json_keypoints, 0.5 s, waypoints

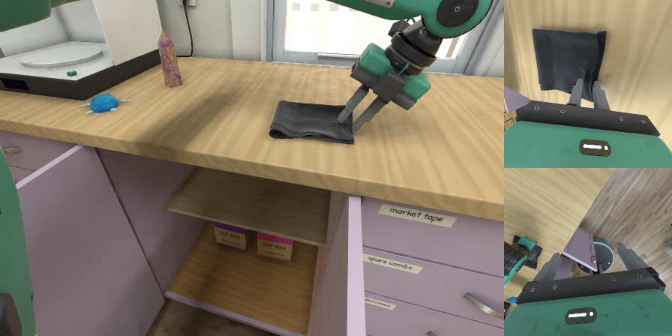R 643 -17 1156, 0 0 -100, 0 -100 0, 110. L 588 284 909, -24 36 -90, 62 -65 -43, 20. Camera 219 -20 1133, 36 71 -61, 88 -47 -2
{"right": {"points": [642.8, -16.4, 1275.9, 642.6, 48.4, 1155.8, 642.5, -81.6, 1156.0]}, "left": {"points": [616.9, 240.8, 1017.2, 600.8, 271.2, 900.5, 575.6, 297.7, 917.8]}}

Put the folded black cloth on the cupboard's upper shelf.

{"right": {"points": [642.7, -16.7, 1275.9, 642.6, 48.2, 1155.9, 642.5, -81.8, 1156.0]}, "left": {"points": [611.6, 268.4, 1050.9, 620.2, 262.5, 926.9, 573.5, 308.1, 939.3]}}
